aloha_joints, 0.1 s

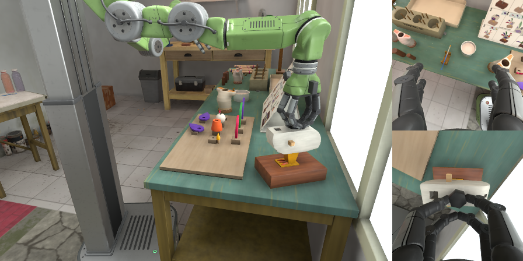R joints 10 42 33 16 36 -110 10, 664 -302 184, 0 0 -100, 96 27 1, 24, tips 17 -20 146, 18 20 146, -18 5 141, -18 -5 141. L joints 62 -7 55 80 82 -135 95, 409 551 300, 57 2 -82, 4 -100 0, 126, tips 18 74 147, 18 -74 147, -18 -74 147, -18 74 147. Torso joints 793. Base. Camera 399 -1003 490, -4 91 -41, 100 2 -4
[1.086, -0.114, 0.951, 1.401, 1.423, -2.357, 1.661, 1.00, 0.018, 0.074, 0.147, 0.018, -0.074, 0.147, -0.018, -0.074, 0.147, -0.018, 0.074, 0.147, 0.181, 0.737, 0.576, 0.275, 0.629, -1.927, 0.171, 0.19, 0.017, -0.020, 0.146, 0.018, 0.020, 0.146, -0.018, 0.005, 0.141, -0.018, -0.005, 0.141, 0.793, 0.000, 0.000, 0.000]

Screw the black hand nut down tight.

[1.086, -0.114, 0.951, 1.401, 1.423, -2.356, 1.661, 1.00, 0.018, 0.074, 0.147, 0.018, -0.074, 0.147, -0.018, -0.074, 0.147, -0.018, 0.074, 0.147, 0.182, 0.712, 0.630, 0.239, 0.620, -1.916, 0.399, 0.07, 0.019, 0.006, 0.134, 0.017, -0.017, 0.127, -0.018, -0.014, 0.130, -0.018, 0.014, 0.130, 0.793, 0.000, 0.000, 0.000]
